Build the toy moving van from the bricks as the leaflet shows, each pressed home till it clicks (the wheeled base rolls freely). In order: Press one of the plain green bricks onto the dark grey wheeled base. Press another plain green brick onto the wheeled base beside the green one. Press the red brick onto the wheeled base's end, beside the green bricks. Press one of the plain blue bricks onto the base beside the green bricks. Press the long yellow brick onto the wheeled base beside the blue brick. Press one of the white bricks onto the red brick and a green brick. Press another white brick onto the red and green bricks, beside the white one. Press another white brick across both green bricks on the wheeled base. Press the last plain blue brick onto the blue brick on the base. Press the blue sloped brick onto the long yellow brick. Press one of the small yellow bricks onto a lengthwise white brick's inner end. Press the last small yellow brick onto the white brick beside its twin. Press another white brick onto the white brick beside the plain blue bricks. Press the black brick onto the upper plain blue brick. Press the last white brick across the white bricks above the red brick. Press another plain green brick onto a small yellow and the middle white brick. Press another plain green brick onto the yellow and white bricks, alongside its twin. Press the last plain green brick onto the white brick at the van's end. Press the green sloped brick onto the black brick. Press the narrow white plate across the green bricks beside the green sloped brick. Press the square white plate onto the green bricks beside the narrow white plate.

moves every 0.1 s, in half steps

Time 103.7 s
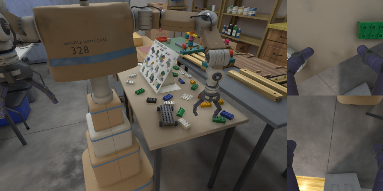C533 R406575355500600500592500539126t500426646i500574647e354487366 L578638413500600500598500478073t500545646i500455647e572535456

L573474507500502500500
L574482509500504500500
L565498509
L542512506499502498500
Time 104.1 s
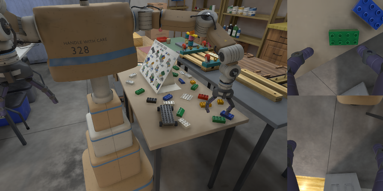C533 R406575356500600500592500539126t500426646i500574647e354487366 L592635414499600500597501477073t500545646i500455647e571535454

L521518504
L507516501
L499508503
hold
